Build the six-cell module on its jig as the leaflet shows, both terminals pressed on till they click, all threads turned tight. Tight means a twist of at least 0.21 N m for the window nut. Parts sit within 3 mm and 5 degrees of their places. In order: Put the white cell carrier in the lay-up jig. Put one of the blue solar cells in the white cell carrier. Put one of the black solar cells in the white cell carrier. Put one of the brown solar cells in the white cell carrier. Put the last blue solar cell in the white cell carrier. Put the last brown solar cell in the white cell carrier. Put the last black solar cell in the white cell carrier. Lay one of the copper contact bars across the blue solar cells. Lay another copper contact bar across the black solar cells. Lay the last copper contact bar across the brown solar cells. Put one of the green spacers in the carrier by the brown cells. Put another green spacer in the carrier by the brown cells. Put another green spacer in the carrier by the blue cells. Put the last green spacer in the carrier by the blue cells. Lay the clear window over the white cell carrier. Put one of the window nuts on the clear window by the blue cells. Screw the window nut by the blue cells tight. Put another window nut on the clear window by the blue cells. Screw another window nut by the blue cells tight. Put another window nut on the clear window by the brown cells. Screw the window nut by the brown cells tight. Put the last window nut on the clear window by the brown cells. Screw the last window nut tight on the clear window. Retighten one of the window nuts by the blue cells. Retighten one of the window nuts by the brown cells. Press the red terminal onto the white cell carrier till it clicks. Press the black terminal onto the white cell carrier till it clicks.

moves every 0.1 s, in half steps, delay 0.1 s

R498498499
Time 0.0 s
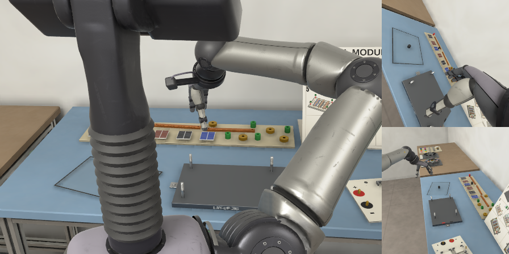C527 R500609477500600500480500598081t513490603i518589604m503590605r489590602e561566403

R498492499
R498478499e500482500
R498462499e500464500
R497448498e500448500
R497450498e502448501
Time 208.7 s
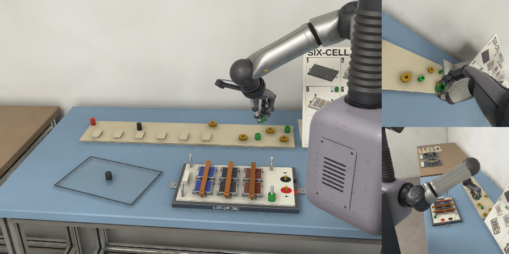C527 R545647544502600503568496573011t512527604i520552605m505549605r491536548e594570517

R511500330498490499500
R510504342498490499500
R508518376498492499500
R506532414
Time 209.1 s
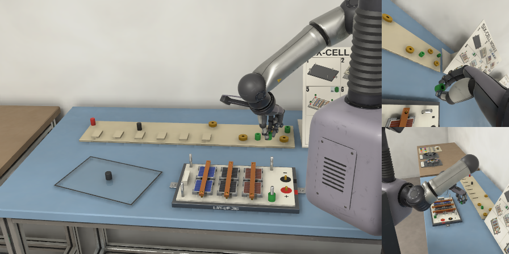C527 R547648520502600504564496577011t511527604i520552605m505549605r491536548e592567515

R503532453
hold
hold
hold
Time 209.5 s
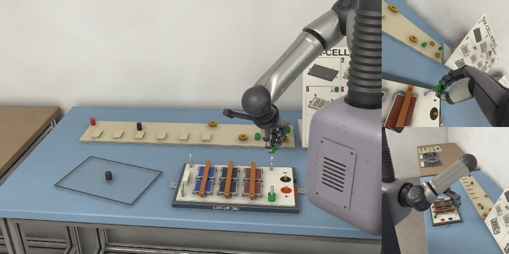C527 R547652514502600503563496578011t511527604i520552605m505549605r491536548e589568516

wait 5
R499508497502500501500
R499516497505500503500
R499518497
R499514497
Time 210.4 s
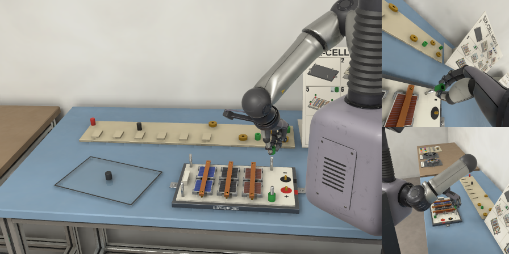C527 R547653514501600504563496577011t511527604i520552605m505549605r491536548e588569516

R499510497
R499512497
R499520497t502508498i500495499m500496499r500500499
R498530499
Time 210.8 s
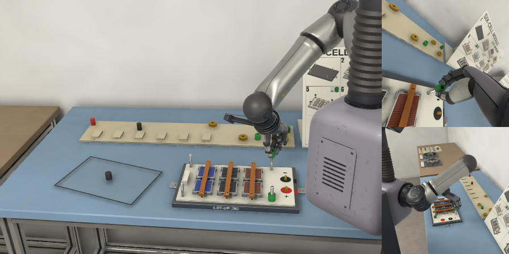C527 R547656514501600505563496577011t511527604i520552605m505549605r491536547e587570516

R498540499
R498546499t501506499i499496499m500497499
R499542497t500505499i499497499r500500501
R499534497
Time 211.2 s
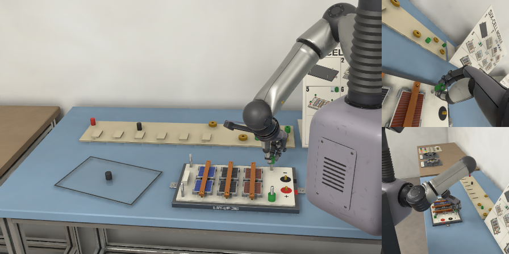C527 R547663514501600505563496577011t512527605i520551605m505549606r491536547e584573517

R499520497m500498499r500499502
hold
hold
hold
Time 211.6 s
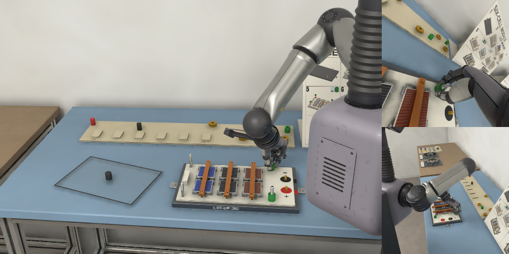C527 R547665514501600505563496577011t512527605i520552605m505549605r491535549e582575518

Rt501504499i499498499
Rt500501500i500499500m500499500
Rt500499500i500501500m500501500
Rt500498500i500502500m500502500
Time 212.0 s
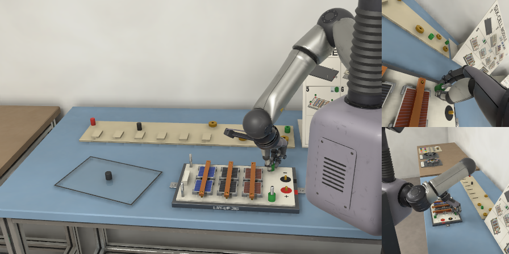C527 R547665514501600505563496577012t512526605i520552605m505549606r491535549e583575518

Rt500497500i500503500m500504500
Rt500496500i500504500m500505500
Rt500496500i500504500m500507500r500499503
Rr500499504
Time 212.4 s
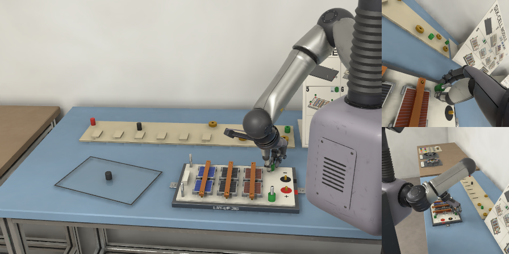C527 R547665514501600505563496577021t512522605i520556605m505555606r491535549e582575518

Rt501499500r500499505
hold
Rr500500503
hold
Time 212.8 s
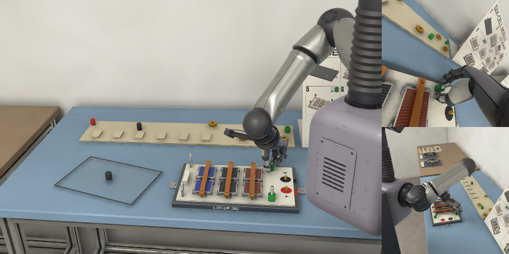C527 R547665514501600505563496577025t513521605i520558605m505558606r491534555e582575518

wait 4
R498478499
R500452500e527478497
R499416509e547460491
R498394523500498500500e562452487
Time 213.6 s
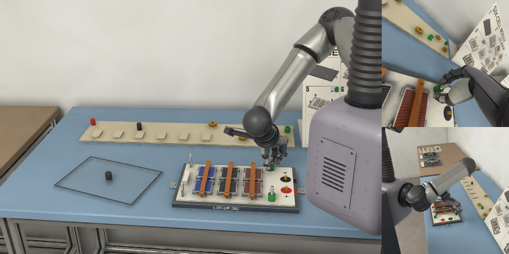C527 R547660515501600505563496577025t513521605i520558605m505558606r491534556e586572517

R496408565498496499500e568464489
R493436609498494499500
R490468644499492497500
R490486661499490497500
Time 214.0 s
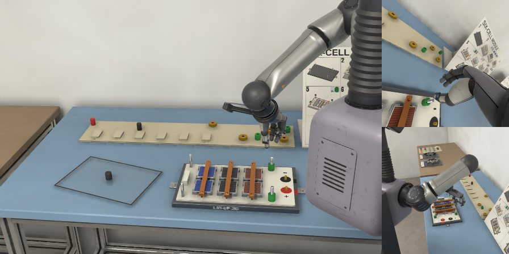C527 R546648528501600504561496579025t513521605i520558605m505558606r491534556e595568516

R489494667499490497500
R491504664498490499500
R492530645500492500500
R494558618
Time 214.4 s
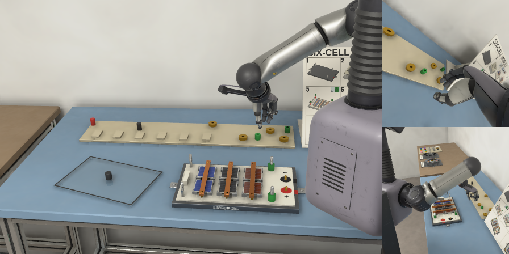C527 R545649553502600502557497582025t513521605i520558605m505558606r491534556e596571517

R495576574503496499500
R497576539
R499556512
hold
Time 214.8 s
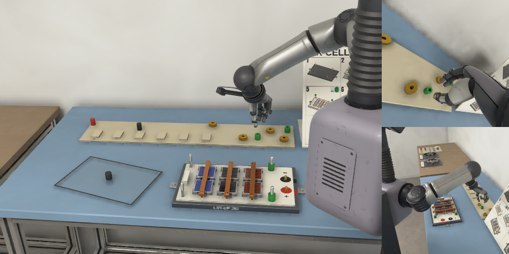C527 R544660563503600503556496583025t513521605i520558605m505558606r491534556e591578520

R499512497
hold
hold
hold
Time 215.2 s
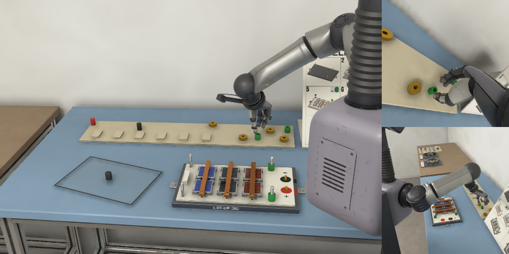C527 R544661563502600503556496583025t513521605i520558605m505558606r491534556e591578520

hold
R498508499
R497518498500498500500
R497528498
R498532499
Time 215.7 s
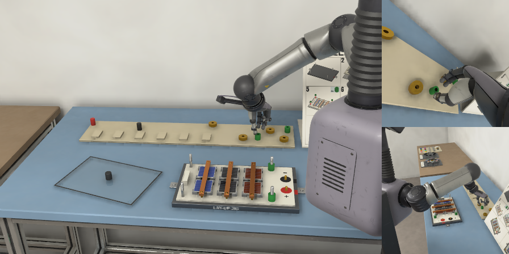C527 R544664563502600503555496583025t513521605i520558605m505558606r491534556e590580520

R498528499
R499522497
R499514497
hold
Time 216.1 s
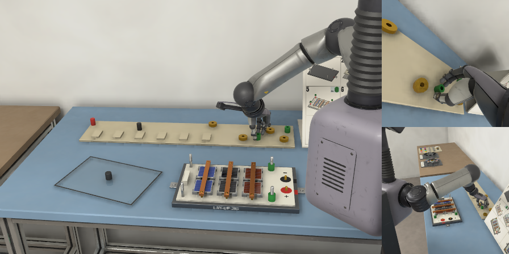C527 R544668563502600503555496583025t513521605i520558605m505558606r491534556e589582521

hold
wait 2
Rt500505500i500495500m500495500
Rt500506500m500494500
Rt500506500i500494500m500494500
